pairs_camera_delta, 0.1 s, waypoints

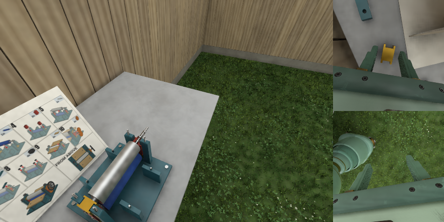R 396 50 328, -1 73 69, 88 -33 35, 76. L -633 274 493, 25 57 78, 58 56 -59, 47. Base. Head -6 43. Camera 564, 0 -73 -68

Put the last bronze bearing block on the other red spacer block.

R: position x=+0 y=+0 z=+0 | L: position x=+1 y=-1 z=+0 rotation rx=+0.4 ry=-0.4 rz=-0.2 grip=-29 | base forward=+0 left=+0 turn_left=-0.1
